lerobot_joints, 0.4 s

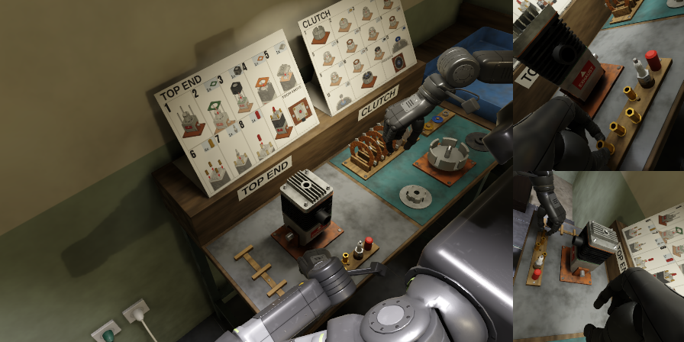R joints 84 80 -81 128 100 -57 -15, 341 -232 1090, 0 0 -100, 49 87 0, 13, tips 16 27 124, 16 66 126, 6 44 74, -10 40 66, -21 39 59. L joints 51 49 -95 138 13 -72 69, 277 90 903, 0 0 -100, -87 49 0, 0, tips 15 -36 124, 16 -58 125, 6 -44 69, -9 -40 61, -21 -39 55. Torso joints 392. Base. Camera -42 435 1787, 58 -37 -72, -62 -78 -10
{"right_j1.pos": 84.0, "right_j2.pos": 79.9, "right_j3.pos": -80.7, "right_j4.pos": 128.2, "right_j5.pos": 100.3, "right_j6.pos": -57.4, "right_j7.pos": -15.0, "right_grip.pos": 13, "right_thumb_x.pos": 15.6, "right_thumb_y.pos": 27.4, "right_thumb_z.pos": 124.4, "right_index_x.pos": 15.5, "right_index_y.pos": 66.5, "right_index_z.pos": 125.8, "right_middle_x.pos": 6.2, "right_middle_y.pos": 43.6, "right_middle_z.pos": 74.4, "right_ring_x.pos": -9.9, "right_ring_y.pos": 40.2, "right_ring_z.pos": 65.9, "right_little_x.pos": -21.0, "right_little_y.pos": 38.8, "right_little_z.pos": 59.5, "left_j1.pos": 50.9, "left_j2.pos": 48.8, "left_j3.pos": -94.7, "left_j4.pos": 138.3, "left_j5.pos": 13.3, "left_j6.pos": -71.5, "left_j7.pos": 68.6, "left_grip.pos": 0, "left_thumb_x.pos": 14.5, "left_thumb_y.pos": -35.6, "left_thumb_z.pos": 123.6, "left_index_x.pos": 15.8, "left_index_y.pos": -57.6, "left_index_z.pos": 125.1, "left_middle_x.pos": 6.4, "left_middle_y.pos": -43.5, "left_middle_z.pos": 68.5, "left_ring_x.pos": -9.5, "left_ring_y.pos": -39.7, "left_ring_z.pos": 60.5, "left_little_x.pos": -20.9, "left_little_y.pos": -39.3, "left_little_z.pos": 54.7, "t1.pos": 391.7, "forward.pos": 0.0, "left.pos": 0.0, "turn_left.pos": 0.0}

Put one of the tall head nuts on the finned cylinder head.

{"right_j1.pos": 84.0, "right_j2.pos": 79.9, "right_j3.pos": -80.7, "right_j4.pos": 128.2, "right_j5.pos": 100.3, "right_j6.pos": -57.3, "right_j7.pos": -15.1, "right_grip.pos": 13, "right_thumb_x.pos": 15.4, "right_thumb_y.pos": 26.8, "right_thumb_z.pos": 124.1, "right_index_x.pos": 15.5, "right_index_y.pos": 66.2, "right_index_z.pos": 125.7, "right_middle_x.pos": 6.0, "right_middle_y.pos": 43.7, "right_middle_z.pos": 75.2, "right_ring_x.pos": -10.0, "right_ring_y.pos": 40.3, "right_ring_z.pos": 66.1, "right_little_x.pos": -20.7, "right_little_y.pos": 38.8, "right_little_z.pos": 59.4, "left_j1.pos": 61.5, "left_j2.pos": 39.0, "left_j3.pos": -84.1, "left_j4.pos": 140.9, "left_j5.pos": 35.9, "left_j6.pos": -95.6, "left_j7.pos": 78.7, "left_grip.pos": 0, "left_thumb_x.pos": 17.8, "left_thumb_y.pos": -55.9, "left_thumb_z.pos": 115.4, "left_index_x.pos": 20.3, "left_index_y.pos": -36.7, "left_index_z.pos": 116.2, "left_middle_x.pos": 6.4, "left_middle_y.pos": -43.6, "left_middle_z.pos": 65.1, "left_ring_x.pos": -9.5, "left_ring_y.pos": -40.7, "left_ring_z.pos": 57.1, "left_little_x.pos": -21.1, "left_little_y.pos": -40.4, "left_little_z.pos": 52.4, "t1.pos": 392.1, "forward.pos": 0.1, "left.pos": 0.0, "turn_left.pos": 0.0}
